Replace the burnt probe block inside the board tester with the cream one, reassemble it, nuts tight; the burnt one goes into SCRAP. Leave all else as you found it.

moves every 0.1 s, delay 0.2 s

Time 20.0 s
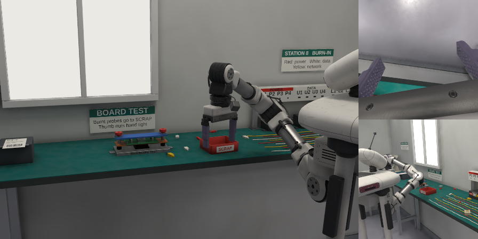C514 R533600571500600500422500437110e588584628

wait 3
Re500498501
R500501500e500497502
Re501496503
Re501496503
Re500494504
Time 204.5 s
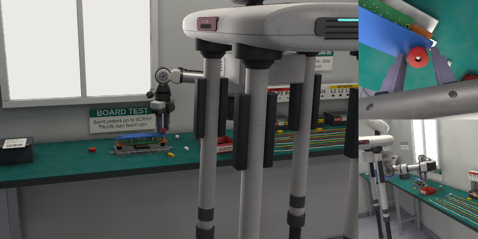C514 R484613658500600500550500587038e574562660

hold
hold
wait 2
R500500500500523500500e500497500
R500500500500547500500
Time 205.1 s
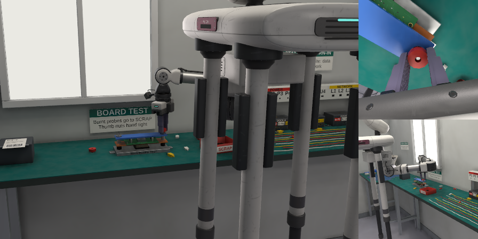C514 R484613658500600500544500590027e574563660

R500500500501561500500e499494500
R500500500501561500500e502491499
R500500500501561500500
R500500500501561500500
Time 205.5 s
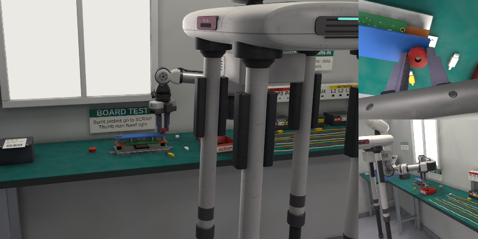C514 R484613658500600500582500557027e574562660

R500500500501561501500e502492499
R501500500501561501500
R501500500501562500500e502489499
R501500500501562500500
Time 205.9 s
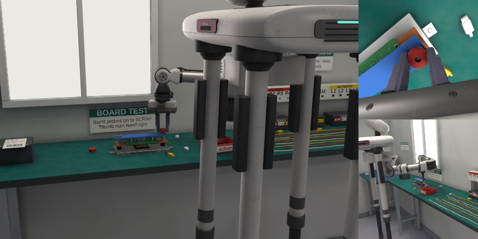C514 R484613658500600499597500477027e574560660

R501500500501561500500e501491499
R501500500501561500500
R501500500501561500500e503489498
R501500500501562500500
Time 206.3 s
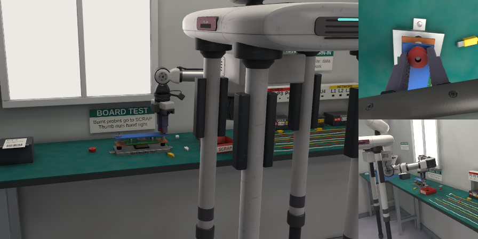C514 R484613658500600499547499412027e574556660

R501500500501562500500
R502500499501561500500e501488498
R501500499501561500500
R501500499501561500500
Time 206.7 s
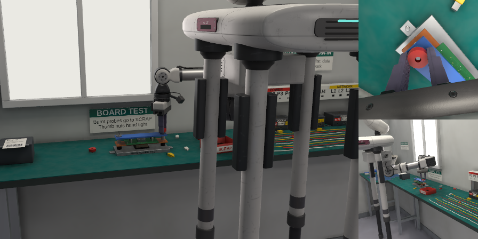C514 R484613658500600499465499406027e574554659

R501500499501561500500e500489498
R501500499501561500500
R501500499501561500500e499485497
R501500499501561500500
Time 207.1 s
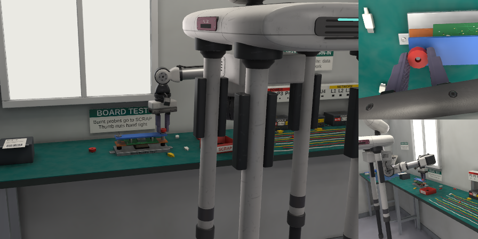C514 R484614658500600499407500464027e574549658

R500500499501561501500e499484496
R500500499501562501500
R500500499501562501500e498484496
R500500499501557501511
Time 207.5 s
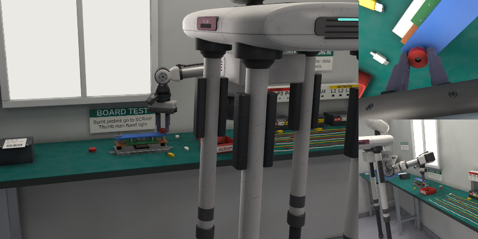C514 R484614658500600500411500546027e573544657

R499499499501537501500
R499499499501516501500e500494498
hold
hold
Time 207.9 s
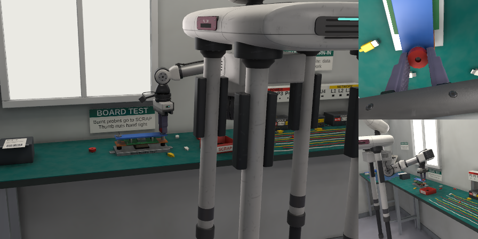C514 R484614658501600499465501594027e573539656

R500500500
R500500501500496500500
R500500500500476500500
R500500500500454499500e502511503
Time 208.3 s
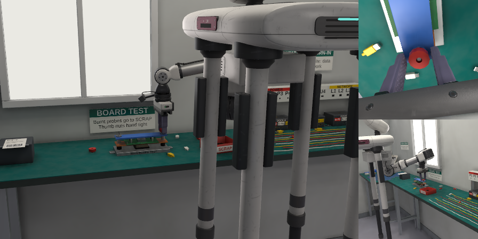C514 R484613658500600500468500595038e573538656

R500501500500441499500
R500500501500438499500e502513503
R500500500499438500500
R501500500500438499500e503510502
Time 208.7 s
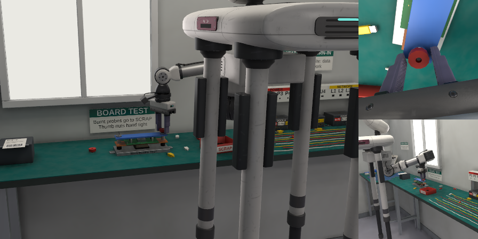C514 R484614658500600500425500566038e573542657

R500500500500438499500
R500500500500438499500e501509502
R500500500499438499500
R500500500500438499500e502510502
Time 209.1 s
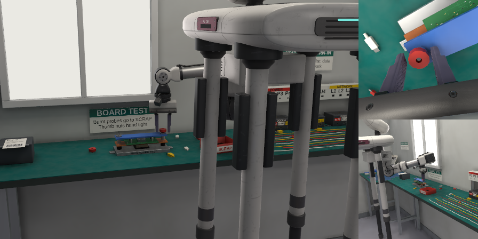C514 R484613658500600500401500487038e574547658

R500500500500438500500
R500500500500438500500e500509501
R500501500500438499500
R500500500500438499500e497509502
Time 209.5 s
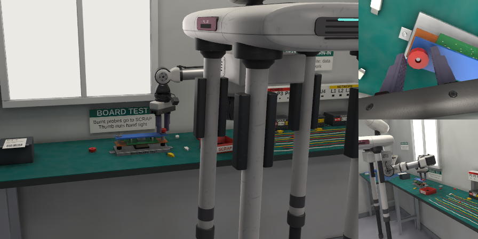C514 R484613658500600500437500423038e574552659

R500500500500438499500
R500500500499438499500e500506501
R500501500500438499500
R500500500500438500500e500505500
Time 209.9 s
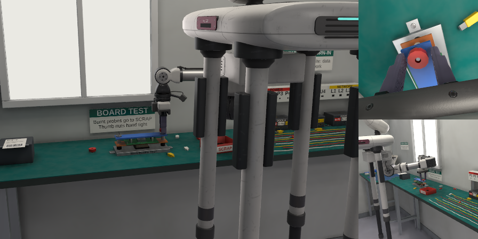C514 R484613658500600500527500404038e574556660

R500500499500438500500
R500500500500438499500
R500500500500438499500e499506501
R500500500499442499462
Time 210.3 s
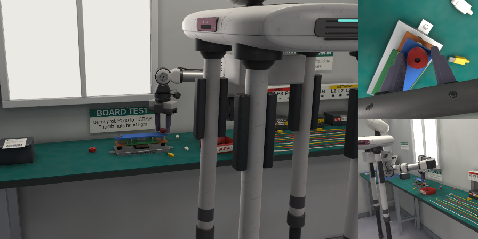C514 R484614658500600500585500448038e574559660

R500500500499462500500
R500501500500484500500
hold
hold
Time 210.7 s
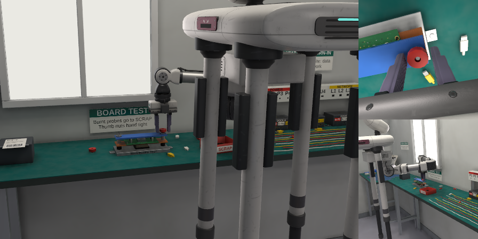C514 R484614658500600500595500530038e574562660

R500500500500500500500
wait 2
R500500500500523500500e500495500
R500500500500547500500
R500500500501561500500e502491499
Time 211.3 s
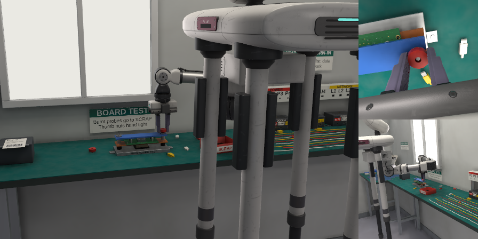C514 R484614658500600500595500532027e574562660

R501500500501562501500
R501500500501562501500e502491498
R501500500501562501500
R501500500501562501500e501491499
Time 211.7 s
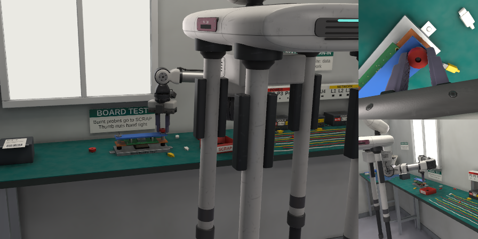C514 R484614658500600500592500462027e574559660

R501500500501562501500
R501500500501562501500e500491499
R501500500501562500500e501491499
R501500500501562500500e501488498
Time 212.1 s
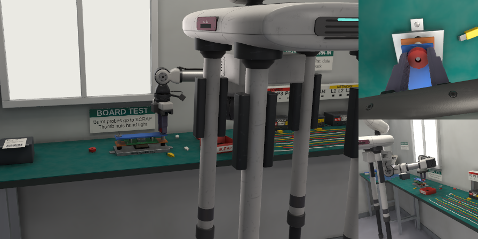C514 R484614658500600500532500405027e574556660

R501500499501562500500
R501500499501562501500e500490498
R501500499501563501500e500489498
R501500499500564500500e500487498
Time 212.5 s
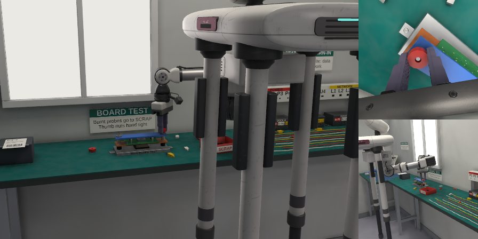C514 R484614658500600500450500413027e574553659

R501500499500565500500
R500500500500565501500e499486497
R500500500500560501500
R500500501500540500500
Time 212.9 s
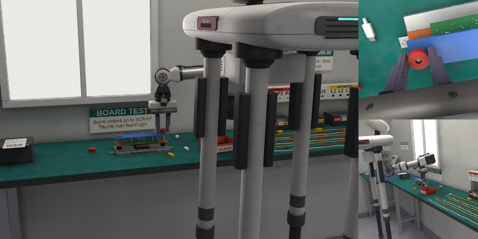C514 R484614658500600500402500480030e574548658

R500500500500518500500
hold
hold
R501499500500502500514
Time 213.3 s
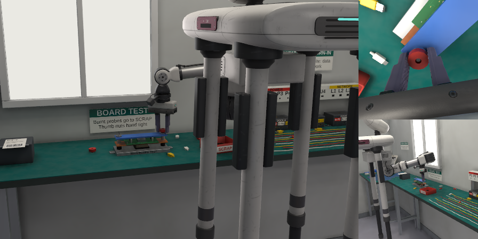C514 R484614658500600500406500534028e573545658

hold
hold
hold
hold
hold
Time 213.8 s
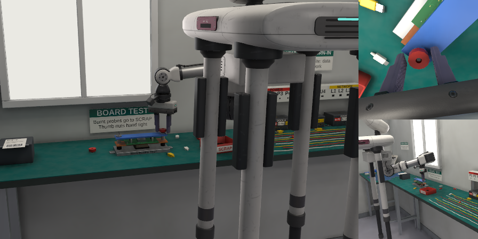C514 R484614658500600500407500536042e574545658

hold
R499493500
R499486500500499500504
R499480500500492500500
R497479499500483500500e498492498
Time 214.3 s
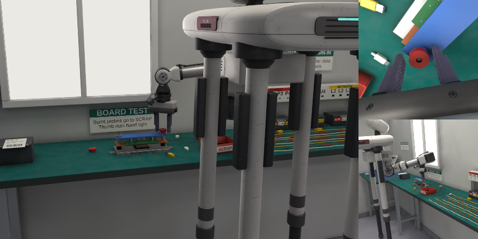C514 R484613658500600500407500536042e574545658

R488481498500472500500e489494501
R477484496500463500500
R464492494500457499500
R454501492500455499500
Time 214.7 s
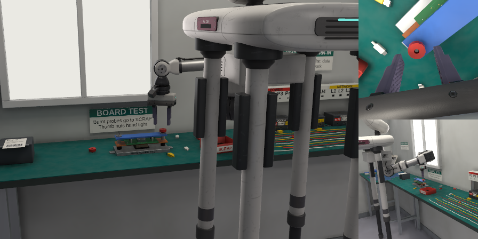C514 R482605657500600500401500516046e572542657

R448506491500454500500e447512509
R446507491500453500500e445510505
R446506491500453500500e445511502
R446507491500453500500e445514499
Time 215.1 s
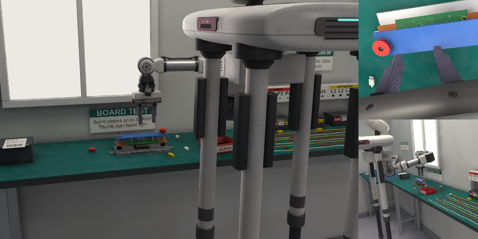C514 R468604655501600500407500464046e555546661

R446507491500453500500e447512495
R446507491500453500500e447510491
R446506491500453500500e446508487
R447506491500453500500e448508484
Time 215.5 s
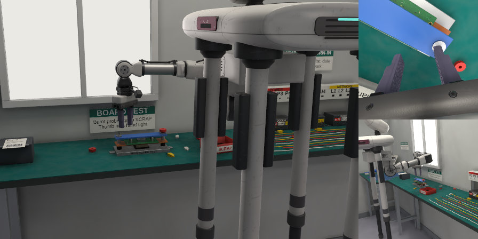C514 R444607651501600500455500411046e533551661

R449508491500453501500e450510482
R454511493500455501500e456510481
R466518495500459501500
R479523497501465501500
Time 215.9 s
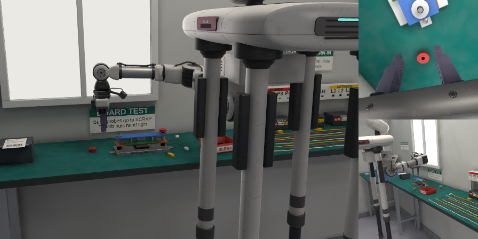C514 R422609648501600499519499402046e512555655

R490521499501477501500
R496515500500488500500
R500507501
hold
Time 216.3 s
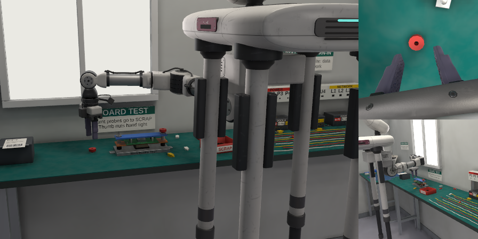C514 R412617646500600500562500422046e502560651

hold
hold
R500508501e502501501
R500516501e502504501
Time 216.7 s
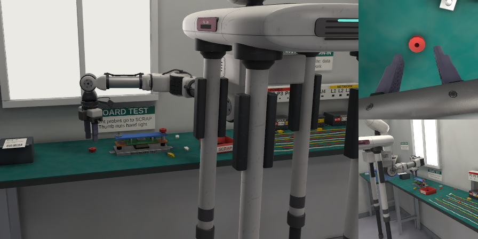C514 R412619646500600500565500424046e502561651

R500522501e502509501
R500525501e499513500
R499521501e500509500
R500518500
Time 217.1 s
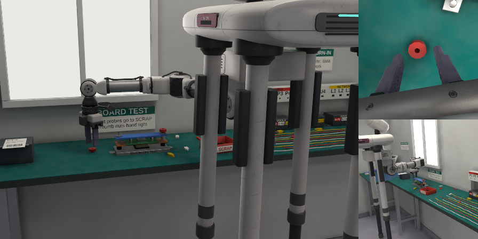C514 R412625646500600499565499424046e502563651

R500509500
hold
hold
R500500500500500501460
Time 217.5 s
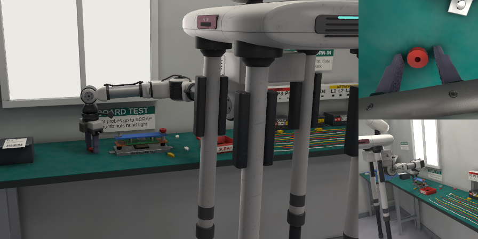C514 R412631647500600500565499424046e502566651

R500500500500500501460
R500500500500500500460
R500500500500500500460
hold
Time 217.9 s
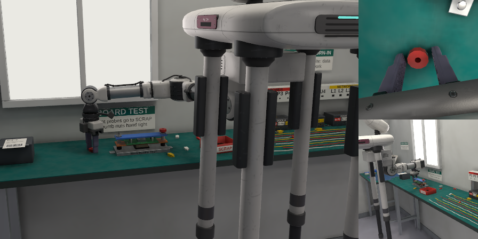C514 R412631647499600500565500424033e502567651

hold
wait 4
R500494500500499500500
R500487500500496500500
R502477500500485500500
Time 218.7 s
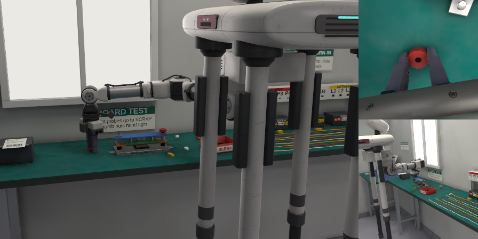C514 R412631647500600500565500424027e502567651

R506470499500473499500
R512467499500461499500e510482505
R517470499500454500500e515482508
R522475500500451500500e520486510
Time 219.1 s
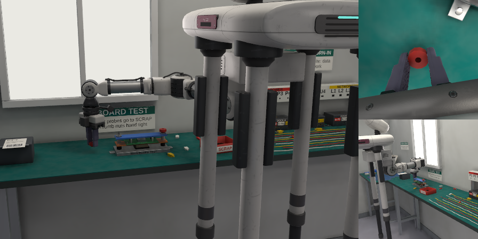C514 R413625647500600500574500433027e503563652

R524480499500450499500e522491510
R525483499500449499500e523495510
R525485499500449499500e522494509
R525486499500449499500e524497509
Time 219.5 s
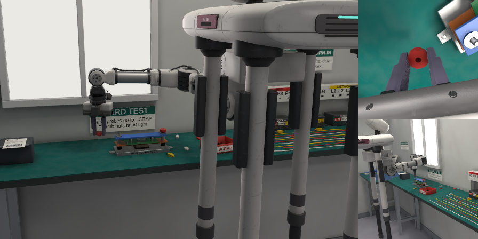C514 R421613646500600500600500498027e511558655

R525485499500449500500e523496508
R524487500499449500500e522496507
R524491500500450499500
R519500499500453499500
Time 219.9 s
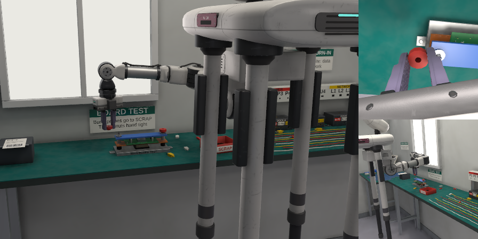C514 R431607646500600500577500564027e520556659

R514509499500459499500
R508514500500471499500e509509503
R504514500500483500500e503504501
R501509500500492500500e503504501
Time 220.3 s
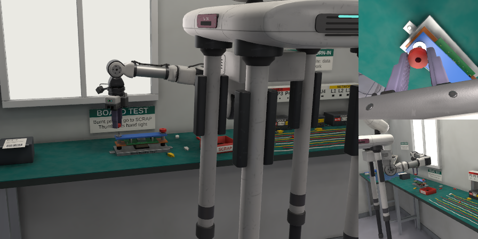C514 R439606645500600500523500597027e527557661

Re499502500
hold
hold
hold
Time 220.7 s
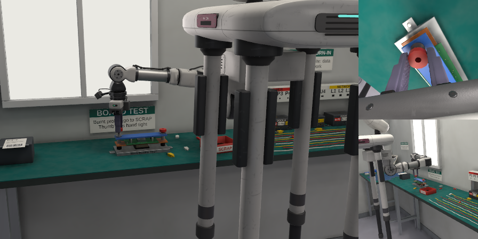C514 R440610646500600500507500600027e529559661

R500503500
R499507500
R499510500
R500509500
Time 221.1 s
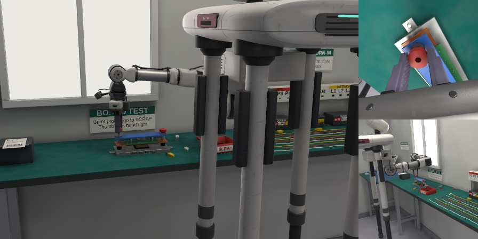C514 R440610646500600500507500600027e528559661

R500505500
R500504500
hold
hold
R500504500500524500500e500500500
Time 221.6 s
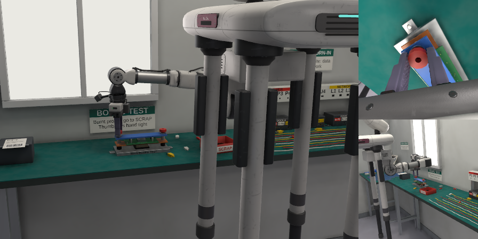C514 R440612646500600500507500600027e528561661

R500504500500549500500e501497500
R500504500500563500500e501497500
R500504500500564501500e500499500
R500504500500565501500e500499500
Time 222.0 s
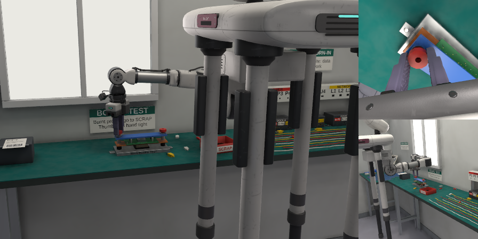C514 R440612646500600500547500588027e528560661

R500504500500565501500e500498500
R500504500500565500500e500499500
R500504500500564501500e500499500
R500504500500564501500e500499500
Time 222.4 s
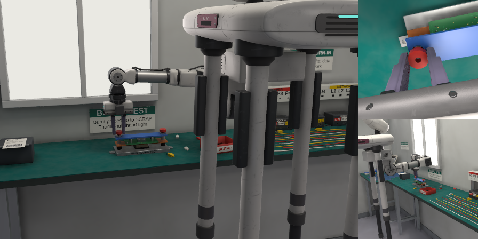C514 R440612645500600500598500520027e528559661

R500504500500565501500e500499500
R500504500500565501500e500499500
R500504500500565501500e501497500
R500504500501565501500e501496500
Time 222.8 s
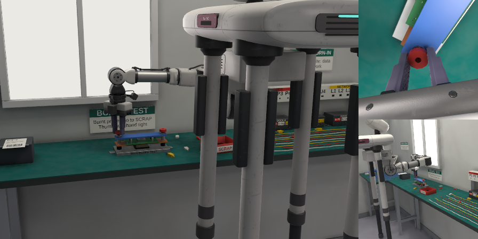C514 R440613645500600500578500437027e528558661

R500504500501565501500e501497500
R500504500500564501500e501497500
R500504500500564501500e502496500
R500504500500565501500e502496500
